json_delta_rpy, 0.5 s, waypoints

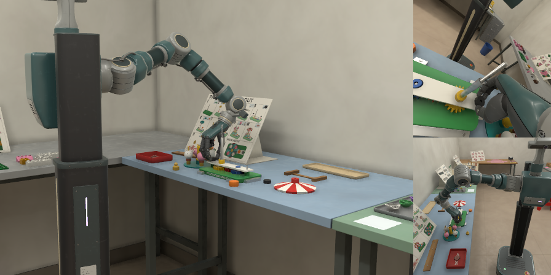R 157 -565 57, 0 -1 -100, 3 100 -1, 18, tips 14 31 124, 24 63 125, 6 65 125, -10 41 58, -21 40 53. Base. Camera -1556 307 424, 89 -44 -15, -44 -90 0

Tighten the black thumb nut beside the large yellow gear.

{"arm": {"position": {"x": -0.6, "y": -0.4, "z": 0.3}, "rotation": {"roll": 0.7, "pitch": -0.7, "yaw": -47.9}, "grip": 0.04, "thumb": {"thumb_x": 2.8, "thumb_y": 15.3, "thumb_z": -4.8}, "index": {"index_x": -1.9, "index_y": -9.6, "index_z": -2.9}, "middle": {"middle_x": -0.3, "middle_y": -8.7, "middle_z": -3.0}, "ring": {"ring_x": -0.5, "ring_y": 1.2, "ring_z": -1.9}, "little": {"little_x": -0.3, "little_y": 1.8, "little_z": -1.7}}, "base": {"forward": 0.0, "left": 0.1, "turn_left": 0.0}}
